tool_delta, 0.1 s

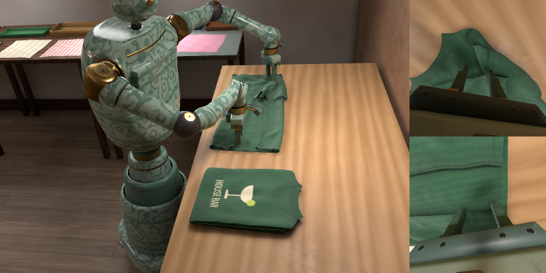R 46 968 1415, -1 100 1, -16 0 -99, 56. L 238 953 1904, 0 100 0, 39 0 -92, 41. Base. Camera 993, -5 56 83, 100 10 0

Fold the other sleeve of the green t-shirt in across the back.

R499502488500500500500 L508505487500500505498 B500500500
